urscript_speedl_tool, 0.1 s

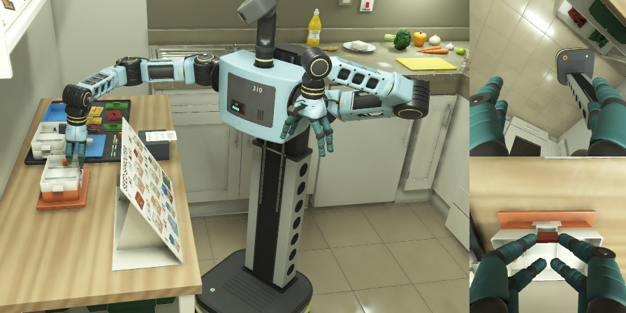R -486 806 1380, -13 99 -3, 18 0 -98, 25, tips 19 -21 131, 19 21 131, -19 11 128, -19 -9 128. L 221 602 1175, 0 100 0, -71 0 70, 112, tips 19 66 131, 19 -66 131, -19 -66 131, -19 66 131. Base. Camera 927, 2 49 87, 100 -4 0

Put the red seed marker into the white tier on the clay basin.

speedl(in_tool([-0.007, -0.004, 0.023, 0.00, 0.00, 0.00]), a=5) # right
rq_move(231) # right
set_thumb([0.000, 0.000, 0.000]) # right
set_index([0.000, 0.000, 0.000]) # right
set_middle([0.000, 0.000, 0.000]) # right
set_ring([0.000, 0.000, 0.000]) # right
speedl(in_tool([0.000, 0.000, 0.000, 0.00, 0.00, 0.00]), a=5) # left
rq_move(0) # left
set_thumb([0.000, 0.000, 0.000]) # left
set_index([0.000, 0.000, 0.000]) # left
set_middle([0.000, 0.000, 0.000]) # left
set_ring([0.000, 0.000, 0.000]) # left
set_base([0.000, 0.000, 0.00])
